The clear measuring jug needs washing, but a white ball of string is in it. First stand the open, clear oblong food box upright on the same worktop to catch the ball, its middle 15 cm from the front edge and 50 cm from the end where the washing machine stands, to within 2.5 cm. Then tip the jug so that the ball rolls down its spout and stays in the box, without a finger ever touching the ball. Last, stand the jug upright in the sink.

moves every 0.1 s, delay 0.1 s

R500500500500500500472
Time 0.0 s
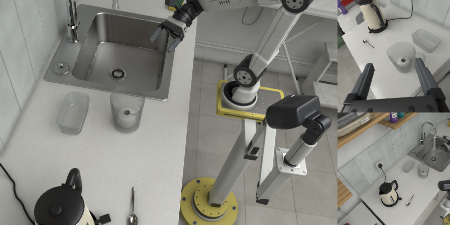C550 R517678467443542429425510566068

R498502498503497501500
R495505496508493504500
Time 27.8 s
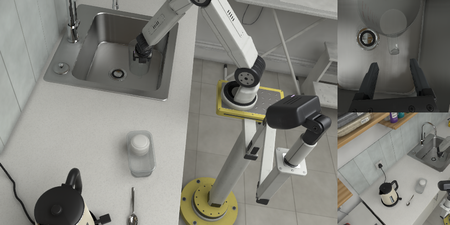C550 R504752531497589545600500507052

R501476497
R501483498
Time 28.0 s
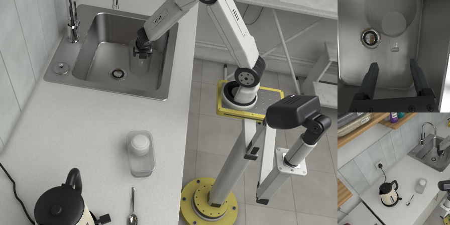C550 R504746530497589545600500507052

R500490499
hold
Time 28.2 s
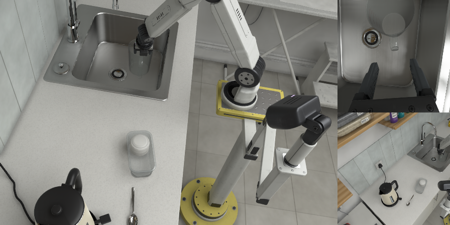C550 R504743530497589545600500507052

R500499500
hold
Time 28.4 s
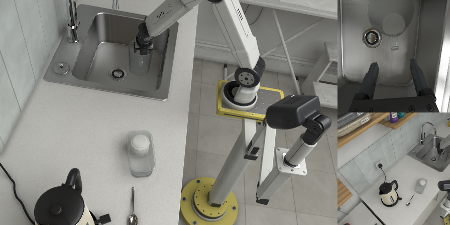C550 R504742530497589545600500507052

hold
hold
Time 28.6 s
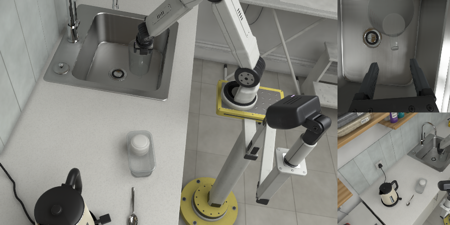C550 R504742530497589545600500507052

hold
hold
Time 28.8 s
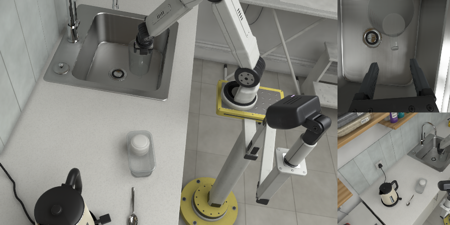C550 R504742530497589545600500507052

hold
hold
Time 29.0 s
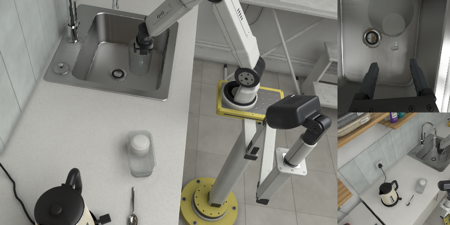C550 R504742530497589545600500507052

hold
hold
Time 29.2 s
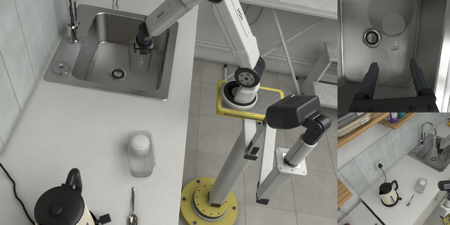C550 R504742530497589545600500507052

done
